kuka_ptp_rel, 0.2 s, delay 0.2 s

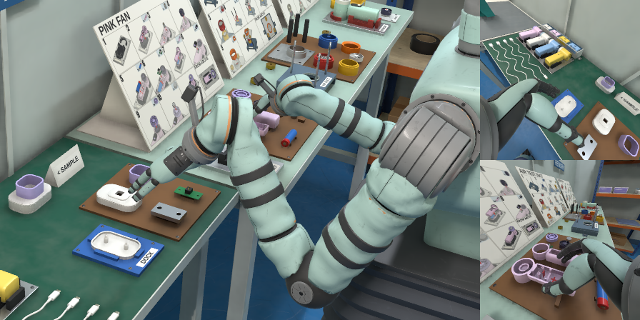R joints 12 19 -8 110 5 -103 147, 503 -349 61, 68 0 -73, 0 -100 0, 54, tips 13 6 105, 18 73 106, 3 73 105. L joints 25 0 -2 127 45 -138 147, 486 177 175, 51 -56 -66, -36 -83 43, 81, tips 13 10 103, 18 -89 104, 3 -90 105. Torso joints 271. Base. Camera -34 1239 897, 29 -82 -50, -92 -38 10

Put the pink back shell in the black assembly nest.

R: PTP_REL {A1 0.28, A2 0.82, A3 -1.25, A4 -2.52, A5 -0.70, A6 2.05, A7 1.45}
R: GRIP(54.2)
L: PTP_REL {A1 0.02, A2 -0.03, A3 0.03, A4 0.03, A5 0.03, A6 -0.07, A7 0.00}
